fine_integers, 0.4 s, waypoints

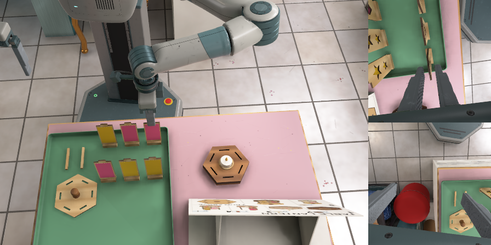R 494 -168 1148, 0 0 -100, 0 100 0, 128. L 520 256 992, 0 0 -100, -99 -17 0, 22. Base. Camera 1227 446 2055, -55 -7 -83, -11 99 -1
49446,-16830,114847,-7,-31399,5,12800,52032,25562,99188,-24013,20249,-32,2159,0,0,0

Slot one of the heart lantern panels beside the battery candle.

49451,-16796,114794,-6,-31407,3,12800,52010,25761,95588,-24004,20236,-39,2159,33,-65,-2
